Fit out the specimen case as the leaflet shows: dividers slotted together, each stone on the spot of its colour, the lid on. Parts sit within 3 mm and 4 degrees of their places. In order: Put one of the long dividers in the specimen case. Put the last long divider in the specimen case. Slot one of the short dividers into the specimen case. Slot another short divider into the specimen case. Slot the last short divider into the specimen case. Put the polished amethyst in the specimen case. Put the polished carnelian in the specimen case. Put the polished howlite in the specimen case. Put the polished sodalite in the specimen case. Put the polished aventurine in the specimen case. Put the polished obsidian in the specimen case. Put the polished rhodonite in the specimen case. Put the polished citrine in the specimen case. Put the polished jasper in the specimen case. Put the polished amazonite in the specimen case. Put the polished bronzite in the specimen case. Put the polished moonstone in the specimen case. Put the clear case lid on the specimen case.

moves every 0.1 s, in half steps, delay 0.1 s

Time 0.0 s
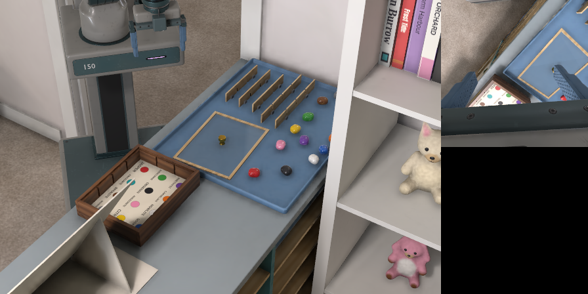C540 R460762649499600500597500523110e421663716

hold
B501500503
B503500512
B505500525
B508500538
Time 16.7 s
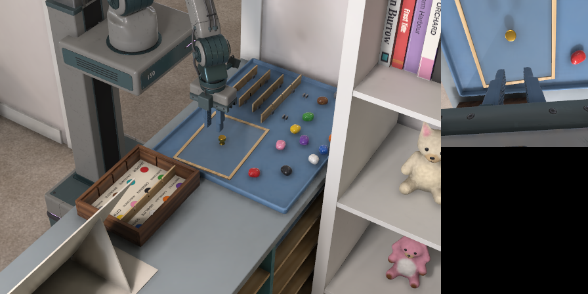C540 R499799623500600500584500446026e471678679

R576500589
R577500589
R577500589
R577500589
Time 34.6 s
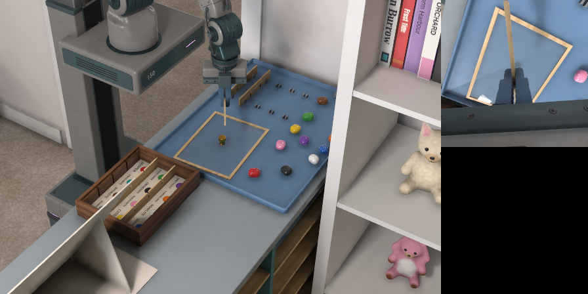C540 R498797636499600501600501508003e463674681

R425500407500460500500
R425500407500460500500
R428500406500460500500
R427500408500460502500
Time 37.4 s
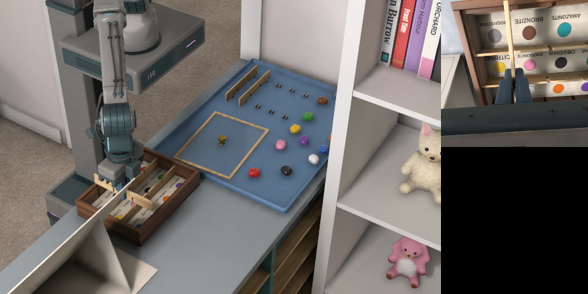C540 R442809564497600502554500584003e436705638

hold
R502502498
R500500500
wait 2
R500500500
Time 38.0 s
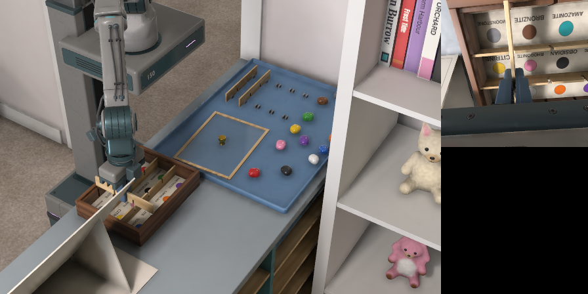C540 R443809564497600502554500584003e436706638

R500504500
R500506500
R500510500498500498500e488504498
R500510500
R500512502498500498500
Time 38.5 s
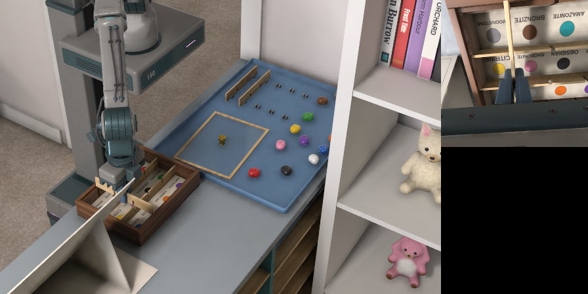C540 R443811564498600502554500584003e435707638

hold
hold
R500500500
hold
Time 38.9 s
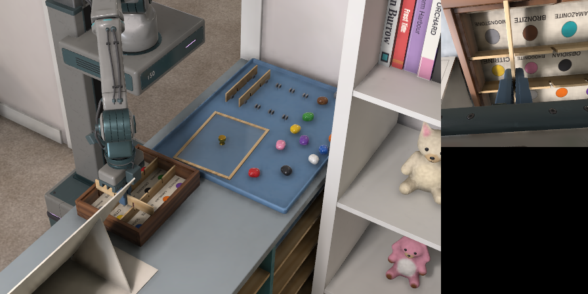C540 R443812564498600501554500584003e434707638

hold
R500506500500500498500
R500512500498500498500
R500524500
R500530500
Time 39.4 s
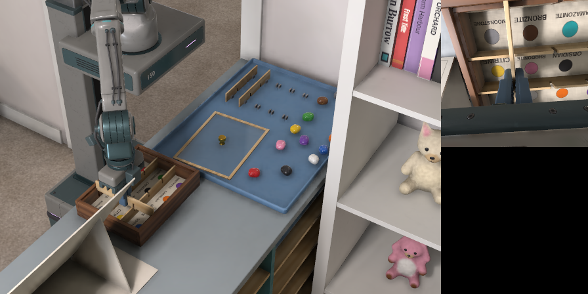C540 R443814564499600501554500584003e434708637

R500530500
R500522500
hold
hold
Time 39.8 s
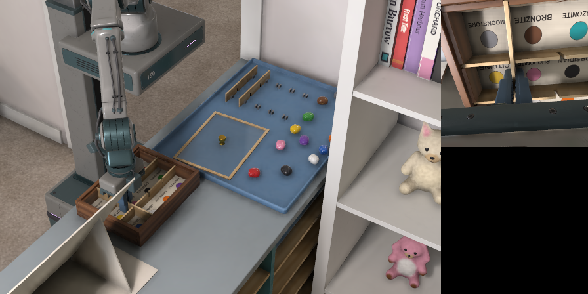C540 R443819564499600501554500584003e434710636

R500502500500500500515
hold
R500500500
hold
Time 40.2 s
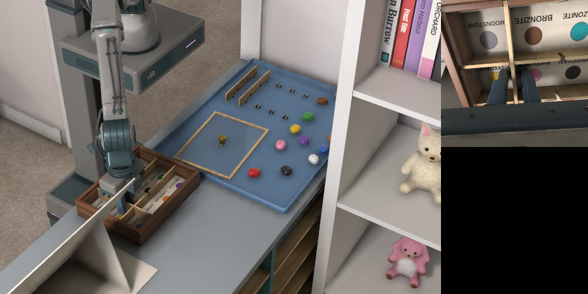C540 R443819564499600501554500584018e434710636

R500498500
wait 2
R500488500
R500474500
R500454500
R503440505500500500508
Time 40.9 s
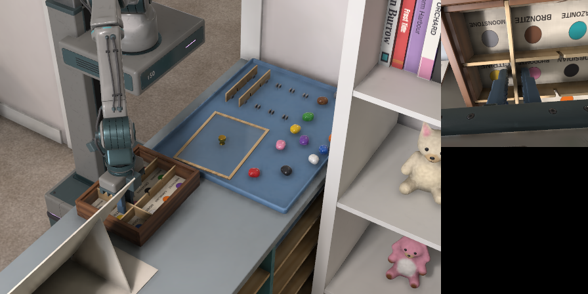C540 R443815564499600501554500584018e434708637

R516432523500496500500
R534434551500490500500
R550450574500480500500
R558470586500470500500
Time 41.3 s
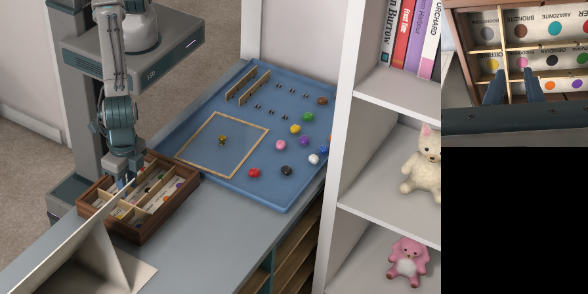C540 R448801573499600500548500588026e436695646

R563486591502464500500
R563492593502462500500
R564496595502462500500
R564498595500462500500
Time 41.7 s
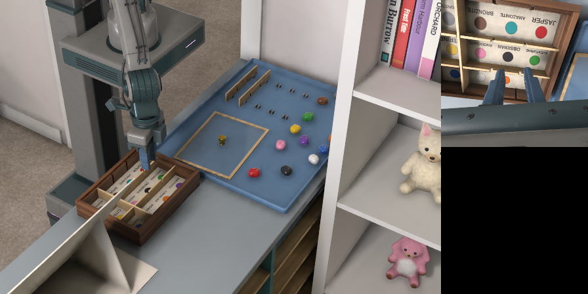C540 R459799589499600500527500596026e440685656

R564498595500462500500
R562500594500462498500
R563500593502460498500
R563500593502460500500
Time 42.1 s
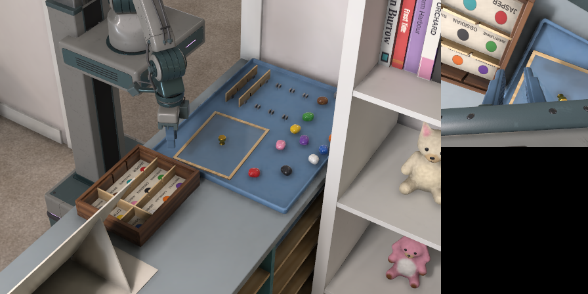C540 R472799609500600500500500600026e443679665

R563500593500462500500
R564500595500462500500
R562500594500462500500
R563500593502462500500
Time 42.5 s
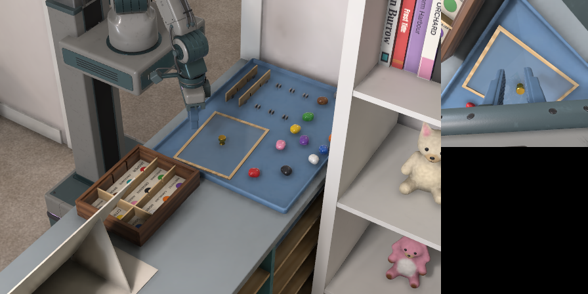C540 R486799630499600500469500595026e448674673

R563498593502462498500
R563500593502462498500
R564500595500462500500
R564500595500462500500e525496521
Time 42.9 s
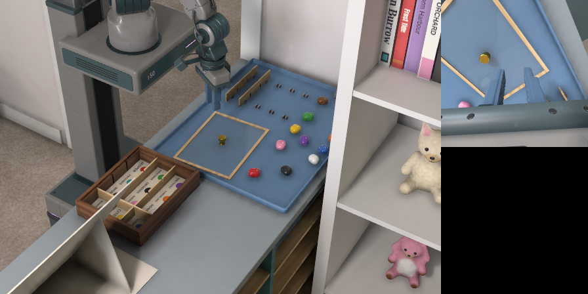C540 R499799649499600500445500583026e453672679

R564500595500462500500
R563502593500462498500
R564506595500462498500
R563510593502466500500
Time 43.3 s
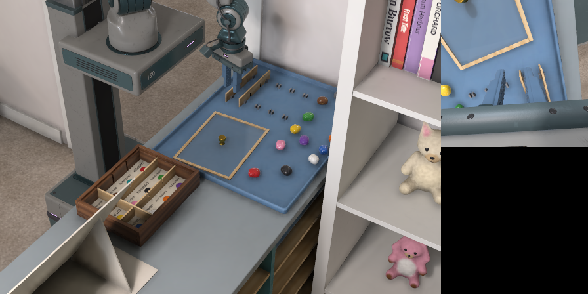C540 R510800666500600499427500568026e460672683

R556516585502474500500
R548522572500484500500
R532526548500492498500
R516524525
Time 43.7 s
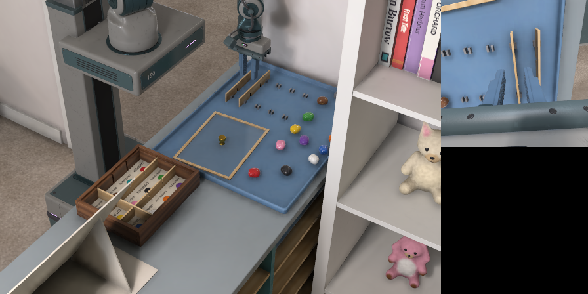C540 R522804683500600500416500555026e469675684

R505516507
hold
hold
hold
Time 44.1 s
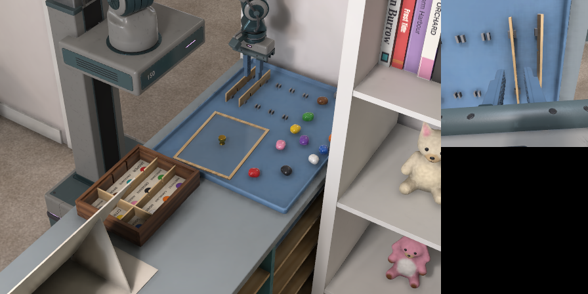C540 R522806684500600500416500555026e471676684

R504516509
R509534516
R511554516
R508564510
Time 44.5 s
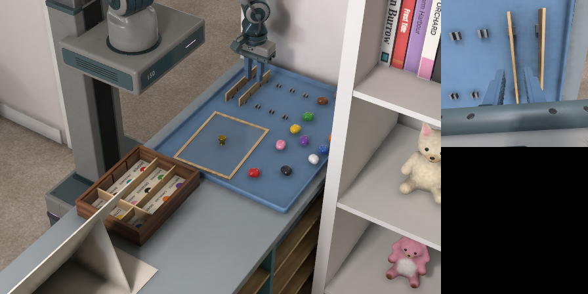C540 R524812686500600500416500555026e477679683

R503558505
R502542502
R500520502
hold
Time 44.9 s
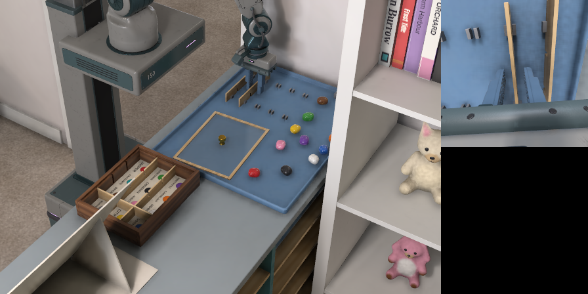C540 R525821687500600500416500555026e485684682

hold
hold
R498500498500500500474
hold
hold
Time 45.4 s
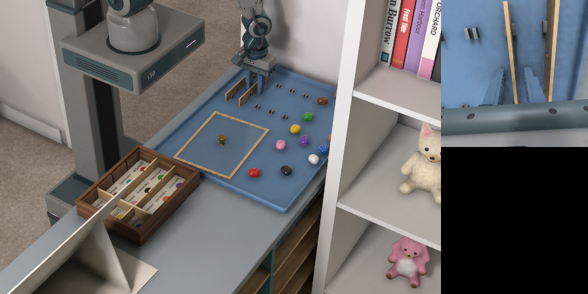C540 R524821687500600500416500555026e485684682

hold
hold
hold
hold
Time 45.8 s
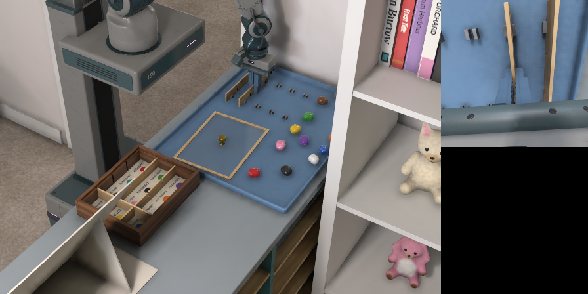C540 R524821687500600500416500555003e485684682

hold
R500492500
R500484500
R500472500
R500460500
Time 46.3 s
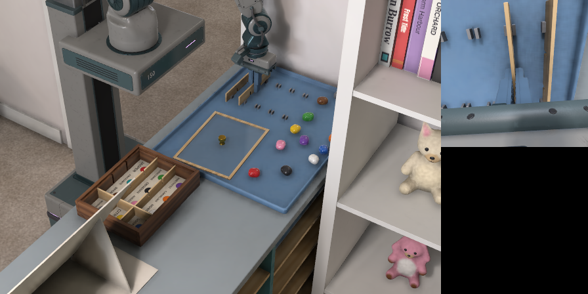C540 R524817687500600500416500555003e482682683

R492436486500506500500
R481416470500512500500
R463418447502522502500
R448438426502532502500
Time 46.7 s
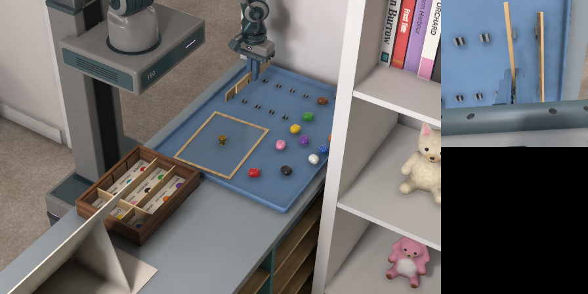C540 R519802679500600500423500564003e468674685

R441462412502540502500
R435476407500542500500
R436488405500540500500
R436494403500540502500
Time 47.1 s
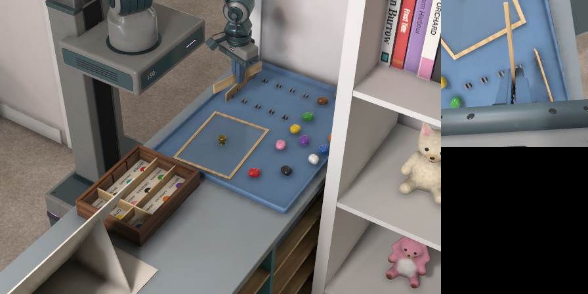C540 R506797660500600501444499583003e457671684

R436500403500542502500
R434500405500542502500
R434500405500540502500
R436500405500540502500
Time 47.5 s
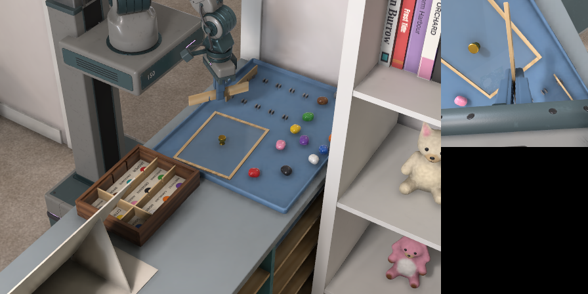C540 R495797643499600501467498594003e452672679

R436500403500540502500
R436500405500542502500
R436500405498542502500
R436500405498540502500
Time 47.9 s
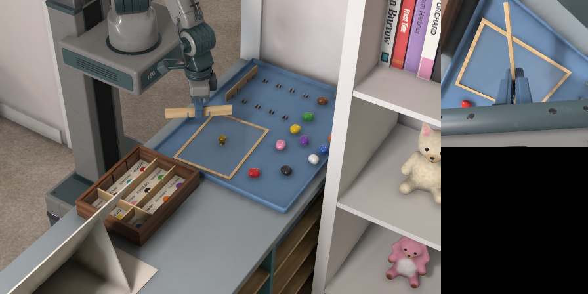C540 R480797622498600501499499600003e448675672

R434500405498540502500e475522457
R434500405500540502500
R434500405500540502500
R438502406500540502500
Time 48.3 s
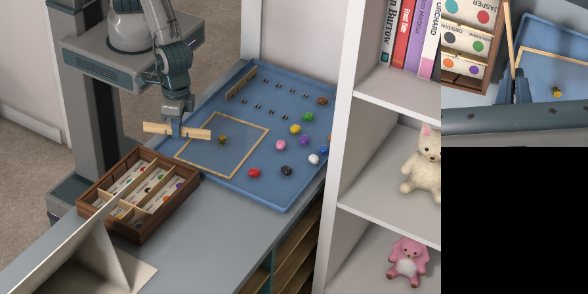C540 R469797605498600502524499597003e443680663

R436504405498540502500
R437506407498538502500
R443508419498530500500
R453510433500518500500
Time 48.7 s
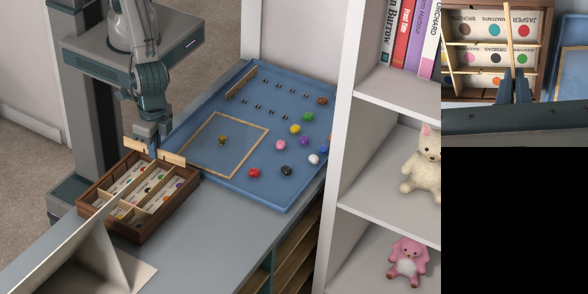C540 R455799584497600502550499587003e440688653

R462514449500510500500
R473516461
R483520472
R489520482
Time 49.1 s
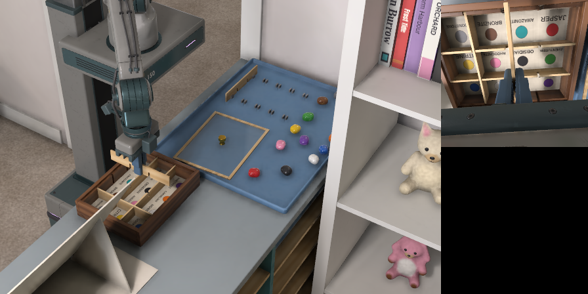C540 R450802577498600502552499585003e438694647

hold
R498504498
hold
hold
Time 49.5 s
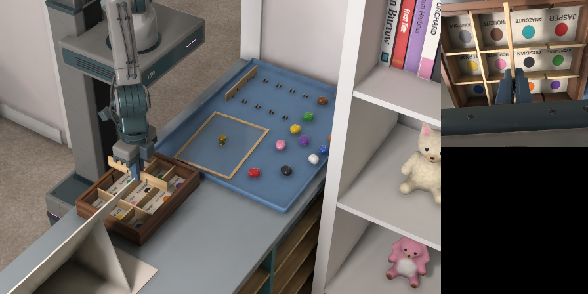C540 R450804576497600502552500585003e438695646

R500514502498502500500
R500526502498504500500
R500530502
R500520500
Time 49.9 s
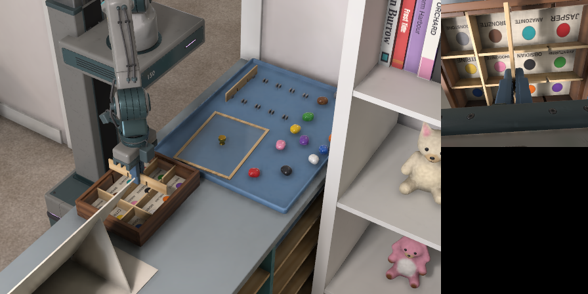C540 R450808576498600501553500584003e438696645

R502510500
R502504498
hold
hold
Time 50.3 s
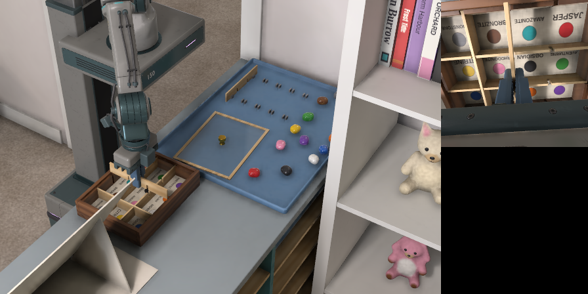C540 R450809576498600501553500585003e438697644

R500500500
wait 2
R500502500
R500504500
R500508500500502498500
R500510500
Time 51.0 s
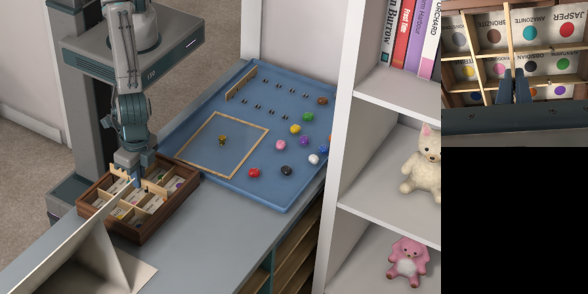C540 R450810576498600501553500585003e438698644

R500512500498500498500
R500512500
hold
hold
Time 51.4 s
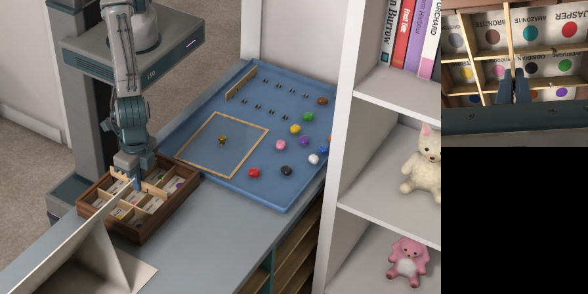C540 R450812576499600501554500584003e438699643

hold
R500506500498500498500
R500516502
R500526502
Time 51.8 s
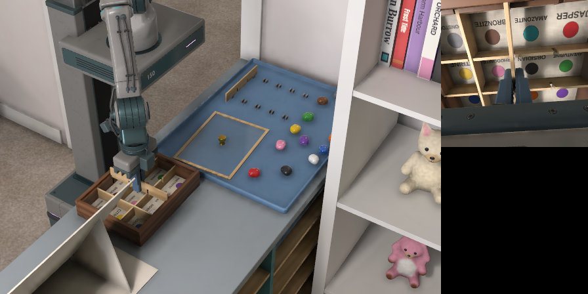C540 R450814576500600500554500584003e437699643

R498532500
R500528500
R500520500
R500508500
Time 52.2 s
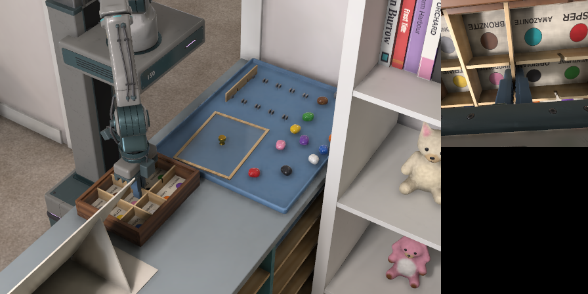C540 R450819576500600500554500584003e437702641

hold
hold
R500502500500500500515
hold
hold
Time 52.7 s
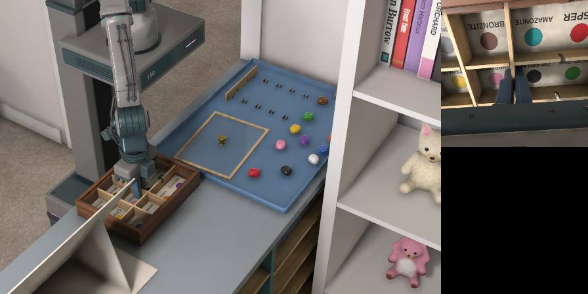C540 R450819576500600500554500584018e437702641

hold
hold
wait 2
R500486500
R500472500
